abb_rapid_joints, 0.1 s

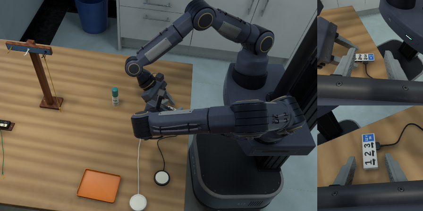R joints -23 67 -12 63 27 91 42, 447 53 18, -65 37 -67, 50 87 0, 51. L joints 19 45 21 77 16 94 57, 447 130 124, -51 -71 -49, -81 58 1, 50. Torso joints 383. Camera 592 815 1009, -8 -61 -79, -100 4 7
T_ROB_R: MoveAbsJ [-22.5,67.2,-11.7,62.6,26.7,90.7,42.4], vmax, fine, tool0;
T_ROB_R: g_MoveTo 51.2;
T_ROB_L: MoveAbsJ [19.1,45.0,20.6,77.0,15.5,93.9,57.5], vmax, fine, tool0;
T_ROB_L: g_MoveTo 50.3;
Set_torso [382.9];

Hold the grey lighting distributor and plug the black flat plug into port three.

T_ROB_R: MoveAbsJ [-22.6,65.0,-11.7,62.8,26.4,92.3,42.8], vmax, fine, tool0;
T_ROB_R: g_MoveTo 61.2;
